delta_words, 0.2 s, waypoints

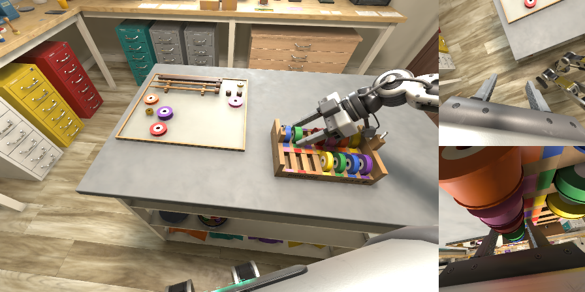R 225 382 344, -66 75 7, -11 0 -99, 60. L -389 211 132, 7 94 34, 76 17 -63, 61. Base. Head -14 52. Camera 428, 0 79 62, 100 0 0

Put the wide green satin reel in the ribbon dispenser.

R up 6 tipaway 1 ccw 1 open 6 L right 0 B500500500
